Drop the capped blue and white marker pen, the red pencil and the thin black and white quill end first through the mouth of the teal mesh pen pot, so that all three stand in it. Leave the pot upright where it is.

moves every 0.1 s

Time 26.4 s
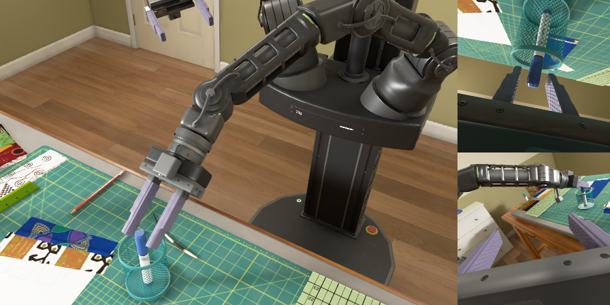C538 R475598493538522410408518465109e519568601 L461637367454556431583501445042e562571454

R490506484503502500460 L509481510
R482512473508505501460 L515470516
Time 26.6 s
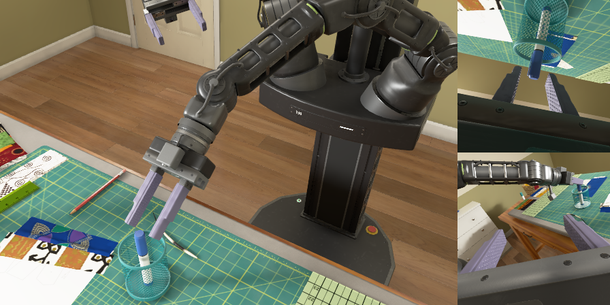C538 R472600489536525410407519468091e516566599 L463632370454556431583501445042e563567455

R475519465514509501460 L522465519501500500500
R472525461518513501460 L529464520503501499500
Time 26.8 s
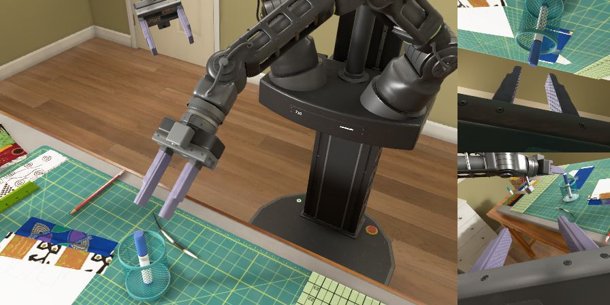C538 R466605481530536411405522477073e512560593 L468624374453557432583501444042e568559459

R471528460520515502460 L536467520505501497500
R471530462520516503461 L542476518508501496500
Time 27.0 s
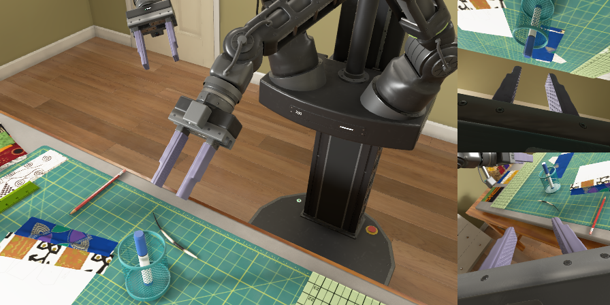C538 R460612472520549415403523490055e509553583 L476618379454560435582502443042e576551460

R471533464520517503500 L547484516509501495500
R473533466518517502500 L547492512509501495500
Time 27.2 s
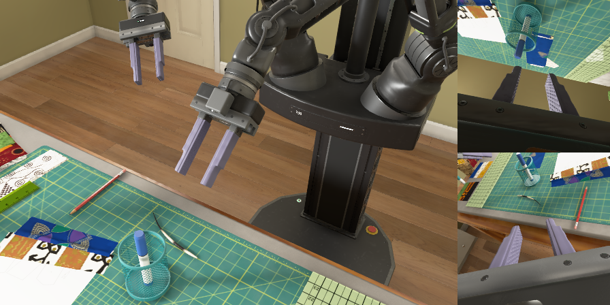C538 R453619464509561422403522505037e507545570 L486615382455566440582503443042e586544459

R476532469516516502500 L545499509509502495500
R476532472515516504500 L546504507509502495500
